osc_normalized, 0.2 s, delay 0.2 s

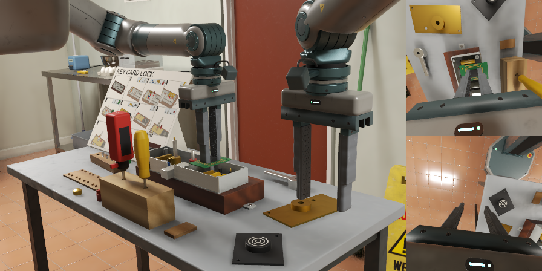R 376 -387 142, 0 1 -100, -1 100 1, 62. L 476 -19 115, 0 0 -100, -100 0 0, 21. Base. Camera -209 -780 417, 64 73 -24, 74 -67 -5

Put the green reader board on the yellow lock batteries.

[0.000, 0.000, 0.000, 0.000, 0.000, 0.000, 0.04, 0.002, 0.001, -0.003, 0.000, 0.000, 0.000, 0.80, 0.000, 0.000, 0.000]
